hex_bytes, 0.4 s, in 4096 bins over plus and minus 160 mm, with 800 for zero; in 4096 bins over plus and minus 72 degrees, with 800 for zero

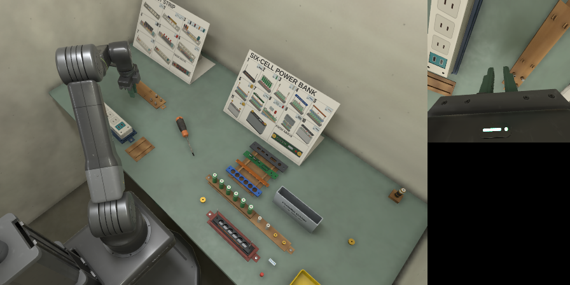R -345 1027 925, 0 100 -1, 18 1 98, 18. Base. Camera 1944, 1 84 54, 100 -1 0

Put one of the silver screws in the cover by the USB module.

5A79BB9818007FC680D72800800800
